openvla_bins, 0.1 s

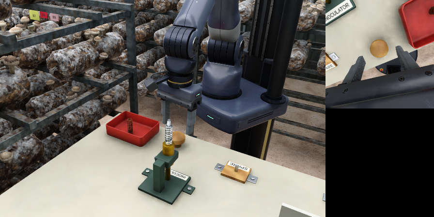R 40 42 794, -1 87 49, -77 -32 56, 70. Camera 492, 1 -87 -49

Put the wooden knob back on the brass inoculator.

128 137 133 128 128 128 152
